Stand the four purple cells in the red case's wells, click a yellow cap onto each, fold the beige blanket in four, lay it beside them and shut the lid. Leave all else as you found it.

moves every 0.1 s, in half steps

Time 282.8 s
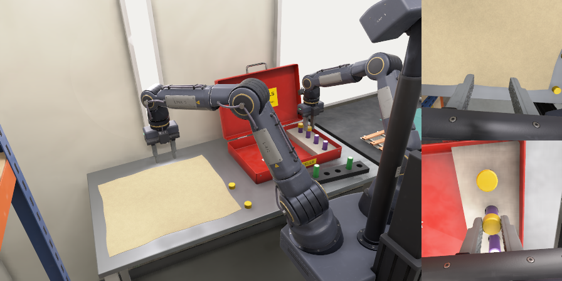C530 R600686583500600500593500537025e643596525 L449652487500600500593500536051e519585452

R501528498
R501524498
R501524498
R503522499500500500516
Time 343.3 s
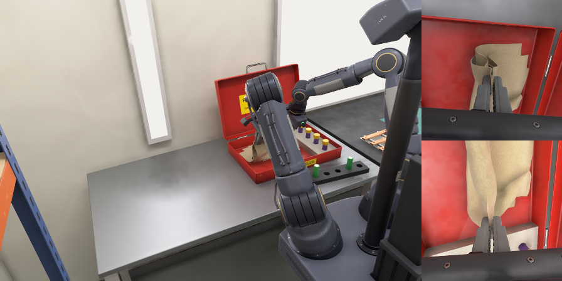C530 R573680562489595527466470589004e639588509 L537680547489595528466470589004e531586463

R522560442 L522560442
R522560442 L522560442
R523558447 L521556446
R521552450 L519550452
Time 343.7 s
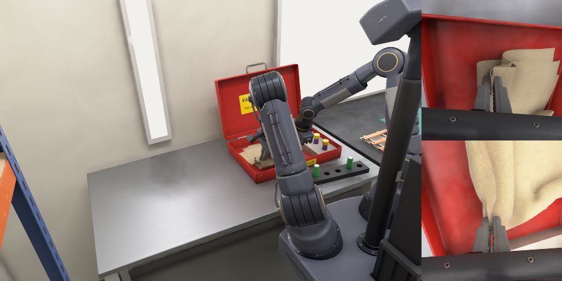C530 R578693550489595527466470589004e639587506 L542693536489595528466470589004e534585462

R516542459 L516540459
R512532468500500500524 L510532468500498500524
R507514483 L505516481
L503504493
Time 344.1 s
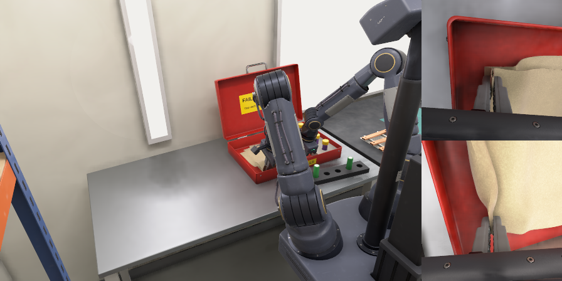C530 R580699544488595528466470589006e636586505 L544699530489595528465470589004e537584463

hold
R499498497
hold
hold
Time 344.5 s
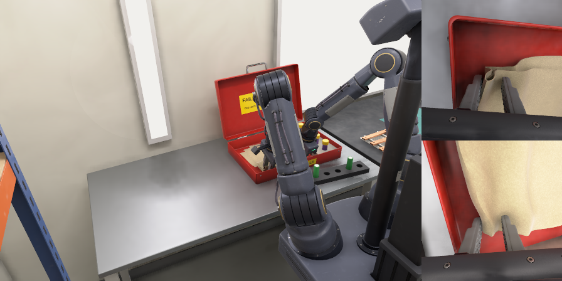C530 R580699544489596527466470589028e636586505 L544699530489595528465470589028e537584463

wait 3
L501498498
R501482498500500500497 L501486498
R501454498 L501468498
R499422502 L501442498500502500500
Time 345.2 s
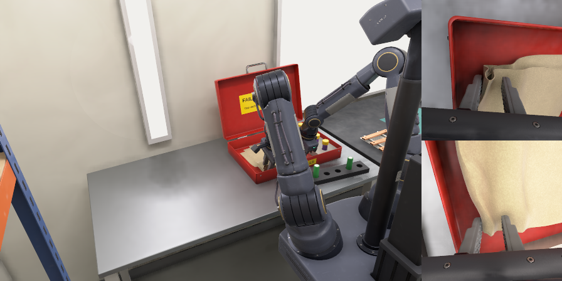C530 R580695544489596527466470589028e639585504 L544696530488595528465470589028e536584461

R498402506 L501424498
R492390514506500500500 L498412495497510501500
R484390524516500504500 L493414491493520502500
R475390536522500509500 L483418483489526500500
